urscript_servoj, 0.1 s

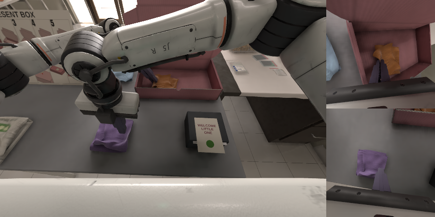R joints 104 -7 -97 95 -78 75 -77, 312 137 858, 0 9 -100, -4 -100 -9, 0. L joints 85 25 -88 66 -71 67 32, 589 44 829, 5 -50 -86, -8 -86 50, 3. Torso joints 263. Base. Head 0 55. Camera 142 0 1221, 57 0 -82, 0 -100 0
servoj([1.8213, -0.1306, -1.6890, 1.6562, -1.3532, 1.3162, -1.3422]) # right
rq_move(255) # right
servoj([1.4869, 0.4416, -1.5417, 1.1570, -1.2474, 1.1617, 0.5610]) # left
rq_move(249) # left
set_torso([0.263])
set_base([0.000, 0.000, 0.0000])
set_head([-0.0005, 0.9597])

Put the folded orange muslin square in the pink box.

rq_move(252) # right
servoj([1.4867, 0.4396, -1.5434, 1.1560, -1.2489, 1.1613, 0.5623]) # left
rq_move(231) # left
set_base([0.000, 0.000, 0.0001])
